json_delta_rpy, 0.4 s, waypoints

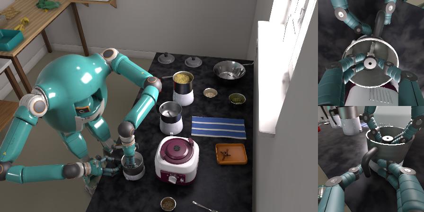R 450 -93 49, 29 86 -41, 95 -32 -1, 27, tips 0 -23 146, 12 22 147, -12 21 147. L 514 -41 82, -1 0 -100, -68 73 1, 27, tips 0 23 145, 12 -21 146, -12 -21 146. Base. Camera 1244 -508 1244, -53 49 -69, 72 69 -6

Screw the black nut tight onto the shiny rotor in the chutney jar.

{"right": {"position": {"x": -0.2, "y": -0.2, "z": 0.2}, "grip": 0.22, "index": {"index_x": 0.0, "index_y": 0.1, "index_z": 0.4}, "middle": {"middle_x": 0.0, "middle_y": 0.1, "middle_z": -0.1}}, "left": {"position": {"x": -0.1, "y": -0.1, "z": 2.6}, "rotation": {"roll": 0.1, "pitch": 0.0, "yaw": 48.3}, "grip": 0.25, "thumb": {"thumb_x": 0.0, "thumb_y": 1.9, "thumb_z": 0.0}, "index": {"index_x": 0.0, "index_y": -2.4, "index_z": 0.0}, "middle": {"middle_x": 0.0, "middle_y": -2.4, "middle_z": 0.0}}}
